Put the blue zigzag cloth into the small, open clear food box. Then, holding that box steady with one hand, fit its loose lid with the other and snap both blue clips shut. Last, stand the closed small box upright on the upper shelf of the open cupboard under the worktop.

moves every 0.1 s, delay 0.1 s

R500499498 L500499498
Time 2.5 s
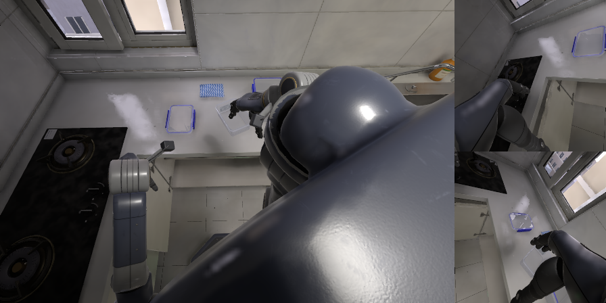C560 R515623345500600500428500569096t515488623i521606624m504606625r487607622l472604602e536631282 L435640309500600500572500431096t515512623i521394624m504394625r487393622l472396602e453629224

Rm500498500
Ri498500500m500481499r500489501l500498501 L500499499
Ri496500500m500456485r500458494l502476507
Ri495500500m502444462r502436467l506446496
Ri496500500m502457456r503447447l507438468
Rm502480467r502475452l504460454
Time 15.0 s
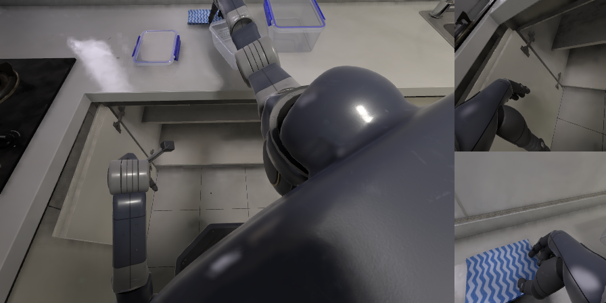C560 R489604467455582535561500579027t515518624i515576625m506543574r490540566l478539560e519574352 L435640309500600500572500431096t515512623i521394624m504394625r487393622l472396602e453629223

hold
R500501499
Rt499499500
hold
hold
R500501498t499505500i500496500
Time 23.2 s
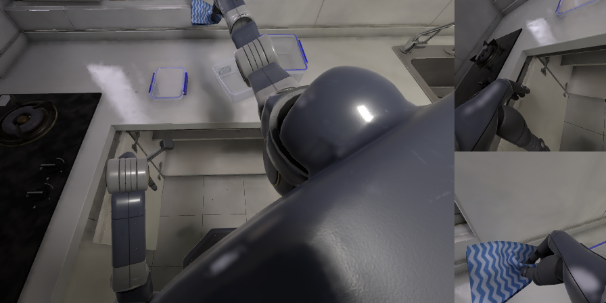C560 R489603467455582535562500578000t516537626i517552626m507545563r490543556l478542550e519575352 L435638309500600500572500431096t515512623i521394624m504394625r487393622l472396602e453630224

R500478498e499478500 L500478499e500479501
R500479498e499479500 L500480499e500480500
R500479498e499479500 L500481499e500480500
R500479498e499479500 L500481498e500480500
R501480498e499480500 L500481498e499480500
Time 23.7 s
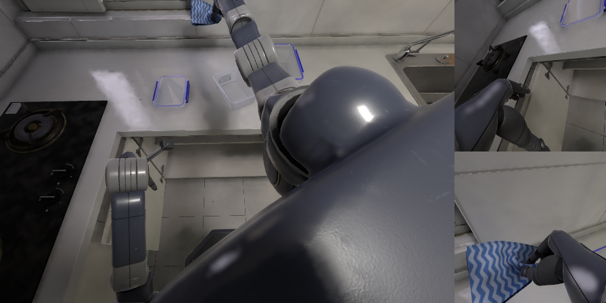C560 R489603467455582535562500578000t516537626i517552626m507545563r490543556l478542550e519575352 L435638309500600500572500431096t515512623i521394624m504394625r487393622l472396602e453630224

R501484497e499481500 L500484499e500481498
R500489497e499485500 L500489499e500484498
R500493498e499491500 L501494498e500492499
Le500498501
L500499499
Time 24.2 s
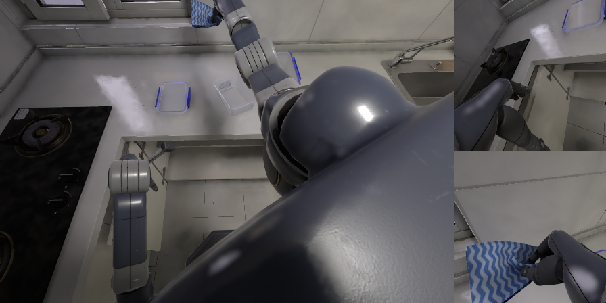C560 R489605467455582535562501578000t516537626i517552626m507545563r490543556l478542550e519574352 L435640309500600500572500431096t515512623i521394624m504394625r487393622l472396602e453629223

hold
hold
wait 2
R503503488498505499500 L498499495505494493500t500497501i500503501m500504500r500504500l500502501
R506507477496510498500 L496500492511487485500t500491502i500504501m500503500
R508510470494514498500t501526490i504478490 L494501489514483481500t500497501i500503501m500503500r500503500
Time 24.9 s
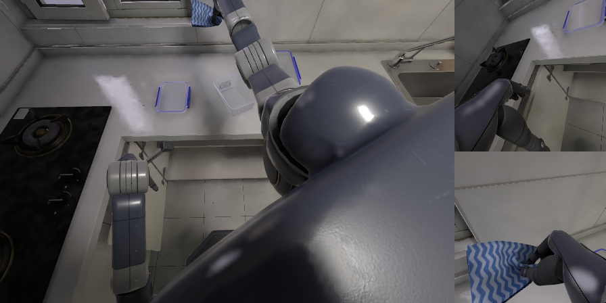C560 R490606465456583535564501577000t516537626i517552626m507545563r490543556l478542550e519576352 L435640308504600503574499433096t515512623i521395624m504394625r487394622l472396602e453630222

R510511467493516498500t502530487i505474487 L494502487515481479500t500489503i500506502m500504501
R511513466493517497500t502534485i506470485 L494503487515480477500t500503499i500499500m500501500
R511514466492517497500t503537482i507467482 L495503487515480476500i500499500l500501501
R510514466492517497500t504540479i508464478 L495503488512480476500
R510514465492517497500t505545476i509462475 L495503488509479475500
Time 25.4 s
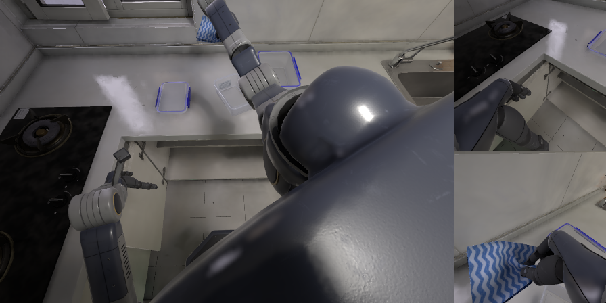C560 R496613449471589536584506554000t516537626i517551625m507545563r490543556l478542550e522589347 L433641304537585537589479461093t515506625i521398626m504398626r488397622l472398603e455632208

R510514465492518497500 L496503488507480474500t500501500
R510514466491518497500 L496504488506480473500
R510513466491517497500 L496504489505480473500l500499500
R510513466492517497500 L497503489504480473500
R510514467492517497500 L498503490501480473500
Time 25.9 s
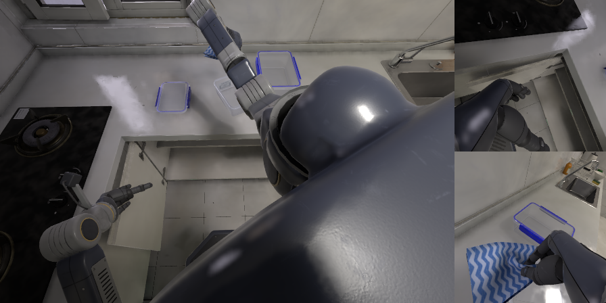C560 R502621430486595529597507523000t516537626i517551626m507545563r490543556l478542550e520595344 L431642299552555565578438490096t515509624i521397625m504398625r488397622l472399604e457632199

R510513469492516497500 L498502492498481473500
R509512471493515497500 L499502493497482474500
R507510474494513498500 L500502494497484476500
R506507480495510498500 L500501495497488482500
R504504487497507499500t504542478i508464477 L500500497498492488500
